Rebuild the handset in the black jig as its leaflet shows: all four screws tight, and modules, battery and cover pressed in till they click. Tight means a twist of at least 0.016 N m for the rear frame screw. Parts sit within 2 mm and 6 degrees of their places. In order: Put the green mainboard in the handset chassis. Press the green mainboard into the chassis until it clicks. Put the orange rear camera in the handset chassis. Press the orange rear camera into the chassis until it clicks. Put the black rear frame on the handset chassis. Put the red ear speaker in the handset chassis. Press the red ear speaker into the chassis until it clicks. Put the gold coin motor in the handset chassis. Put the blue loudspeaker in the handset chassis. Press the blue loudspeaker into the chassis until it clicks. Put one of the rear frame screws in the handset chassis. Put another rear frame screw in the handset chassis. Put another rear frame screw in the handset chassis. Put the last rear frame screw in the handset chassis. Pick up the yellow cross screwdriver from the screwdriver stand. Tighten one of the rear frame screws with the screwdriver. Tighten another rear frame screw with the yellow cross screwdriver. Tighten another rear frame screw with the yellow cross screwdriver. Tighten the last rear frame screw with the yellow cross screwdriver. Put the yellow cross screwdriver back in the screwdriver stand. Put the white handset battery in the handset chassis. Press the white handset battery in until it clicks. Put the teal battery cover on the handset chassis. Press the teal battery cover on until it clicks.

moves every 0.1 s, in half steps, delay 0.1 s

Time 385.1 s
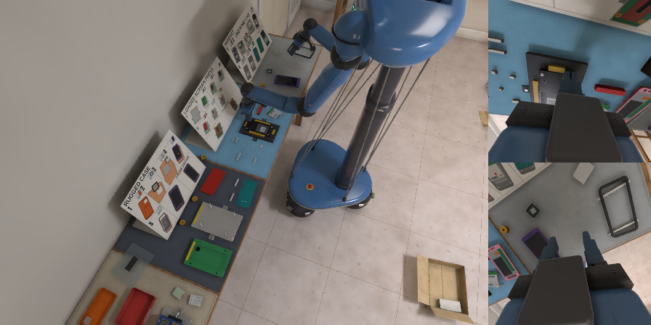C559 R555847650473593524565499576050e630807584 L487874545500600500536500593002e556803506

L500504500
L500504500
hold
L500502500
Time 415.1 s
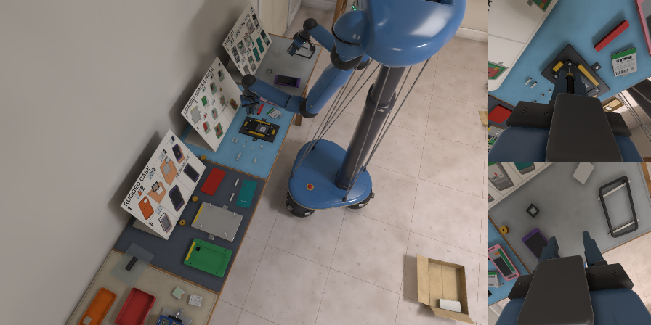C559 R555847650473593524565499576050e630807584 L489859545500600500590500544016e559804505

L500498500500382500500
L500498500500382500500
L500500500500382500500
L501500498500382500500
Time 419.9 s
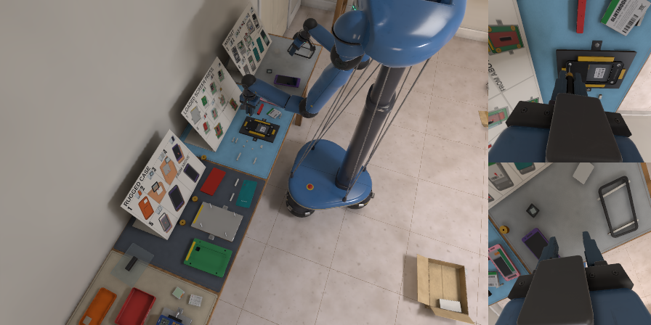C559 R555847650473593524565499576050e630807584 L489859545500600500595500467016e558804505

L500500500500382500500
L500500500500382500500
L501500498500382500500
L501500498500382500500
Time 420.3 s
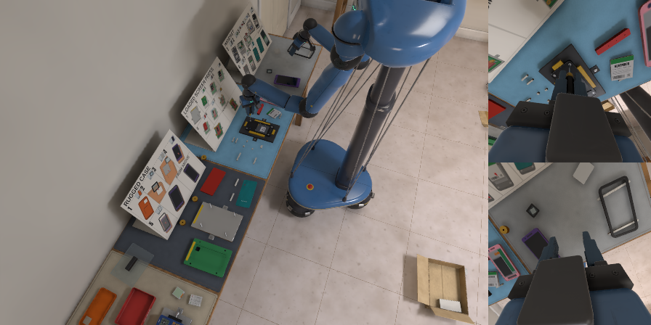C559 R555847650473593524565499576050e630807584 L489859545500600500584500554016e558804505

L500498500500382500500
L500498500500382500500
L500500500500382500500
L500500500500382500500
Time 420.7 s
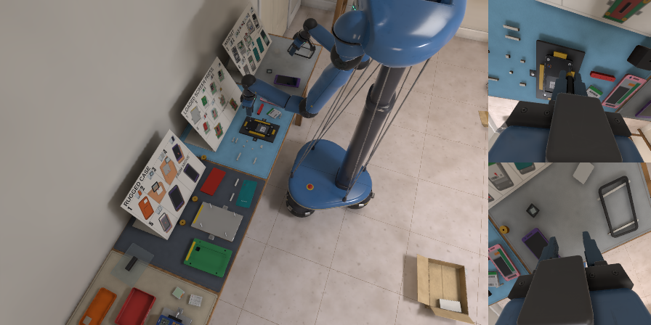C559 R555847650473593524565499576050e630807584 L489859545500600500510500600016e558804505

L501500498500384500500
L501498498500382500500
L500498500500382500500
L500500500500382500500
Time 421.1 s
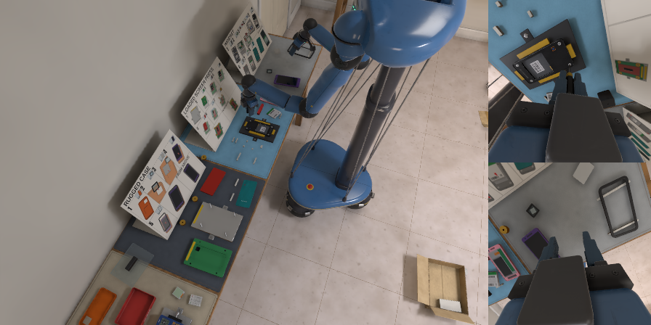C559 R555847650473593524565499576050e630807584 L489859545500600500429500570016e558804505

L500500500500382500500
L502500501499382502500
L502500501499382502500
L501500498500382500500
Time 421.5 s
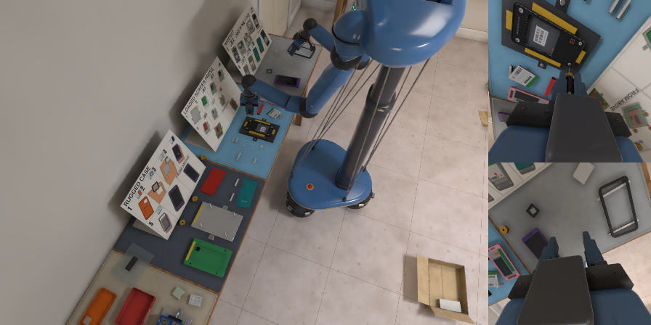C559 R555847650473593524565499576050e630807584 L489859545500600500401500488016e559804505

L500500500500390500500
L500506500500432500500
L500512500500484500500
L500510500500546500500
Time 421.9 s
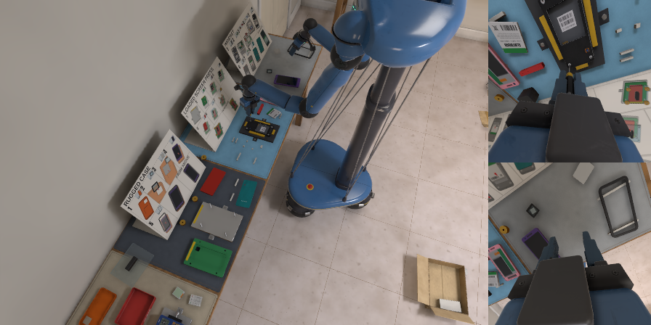C559 R555847650473593524565499576050e630807584 L489860545500600500419500441016e558804505

L500506500500594500500
L500506500500614500500
L500506500500620500500
L500506500500620500500
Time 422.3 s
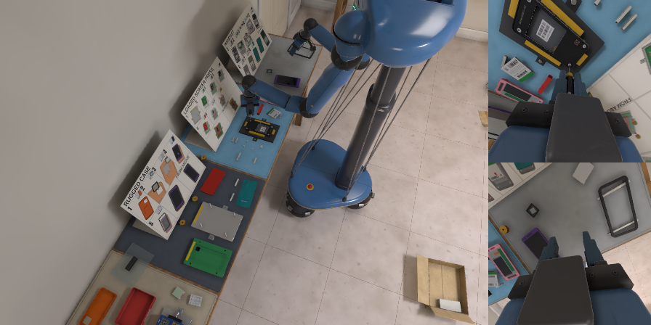C559 R556847650473593524565499576050e630807584 L489860545500600500401500516016e559804505

L500506500500620500500
L498506499500620500500
L498506499500620500500
L498506499500620500500
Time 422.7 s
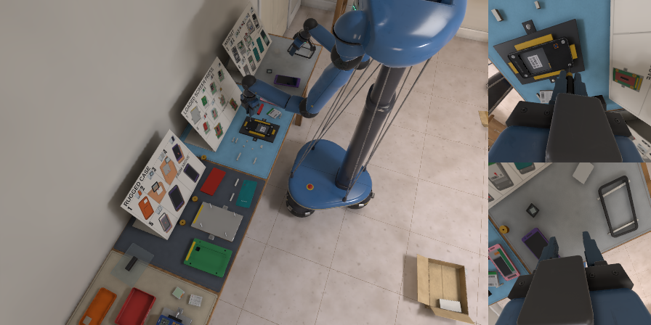C559 R556847650473593524565499576050e630807584 L489860545500600500451500587016e558804505

L498506499500620500500
L498506499500620500500
L497506501500620500500
L497506501500620500500
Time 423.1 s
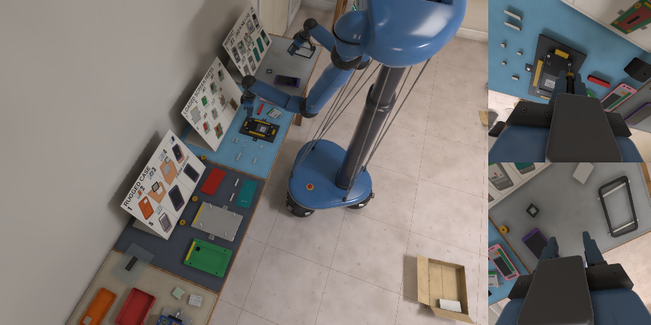C559 R556847650473593524565499576050e630807584 L489860545501600500537500593016e558804505

L498506499502620501500
L500506500502622501500
L499506502499620502500
L499506502500620500500
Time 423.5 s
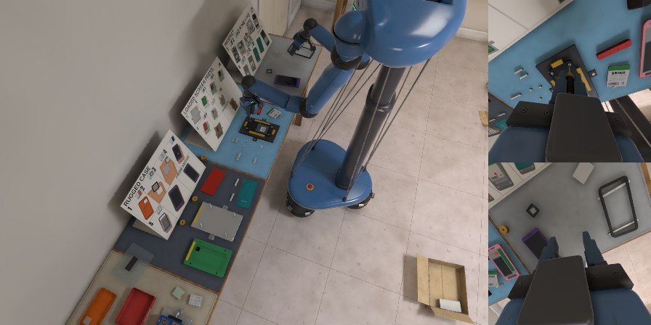C559 R555847650473593524565499576050e630807584 L489860545500600500592500539016e558804505

L500506500502620501500
L500506500502620501500
L499506502500622500500
L499506502500622500500
